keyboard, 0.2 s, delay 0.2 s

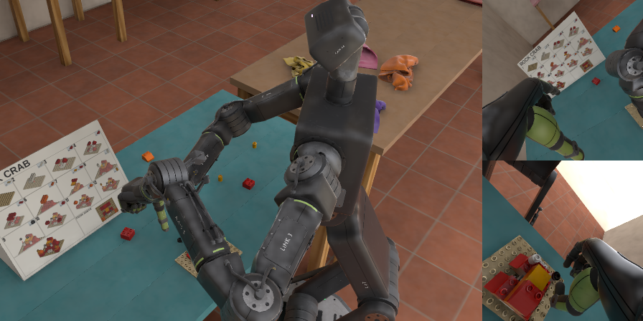R -54 1089 861, -10 99 -6, 85 5 -52, 15, tips 17 26 107, 17 68 108, 6 44 74, -10 40 65, -22 39 59. L -188 829 763, 0 100 0, 76 0 -65, 72, tips 15 12 123, 15 -105 124, 6 -44 74, -10 -40 66, -22 -40 59. Base. Camera 1164, 2 65 76, 100 -4 0

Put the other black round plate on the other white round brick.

R> a27 r8 w29 i1 e14 l1 L> x1
